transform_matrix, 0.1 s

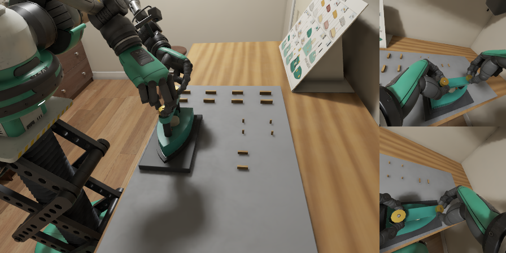R 444 -40 145, 2 -1 -100, 81 -59 2, 16, tips 16 31 124, 24 63 125, 6 61 125, -10 43 56, -22 42 51. L 446 64 130, 0 -82 -57, -100 1 -1, 8, tips 17 -31 124, 16 -62 124, 6 -45 63, -10 -43 56, -22 -42 51. Base. Camera 615 -492 442, -19 78 -60, 98 18 -9
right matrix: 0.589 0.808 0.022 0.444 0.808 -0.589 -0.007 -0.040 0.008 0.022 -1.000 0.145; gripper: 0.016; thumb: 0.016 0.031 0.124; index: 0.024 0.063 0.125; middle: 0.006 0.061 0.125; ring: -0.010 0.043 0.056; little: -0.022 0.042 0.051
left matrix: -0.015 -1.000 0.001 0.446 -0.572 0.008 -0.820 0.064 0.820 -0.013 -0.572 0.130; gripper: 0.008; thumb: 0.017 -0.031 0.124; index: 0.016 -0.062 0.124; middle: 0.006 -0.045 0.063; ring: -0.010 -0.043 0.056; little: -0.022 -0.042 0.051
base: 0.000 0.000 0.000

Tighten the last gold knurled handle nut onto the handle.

right matrix: 0.906 0.424 0.007 0.446 0.424 -0.906 -0.014 -0.040 0.000 0.016 -1.000 0.144; gripper: 0.002; thumb: 0.017 0.043 0.120; index: 0.023 0.058 0.123; middle: 0.006 0.056 0.123; little: -0.021 0.042 0.051
left matrix: 0.000 -1.000 -0.006 0.446 -0.576 0.005 -0.817 0.065 0.817 0.004 -0.576 0.123; gripper: 0.000; thumb: 0.019 -0.049 0.117; index: 0.018 -0.047 0.119; middle: 0.007 -0.045 0.063; little: -0.021 -0.042 0.051
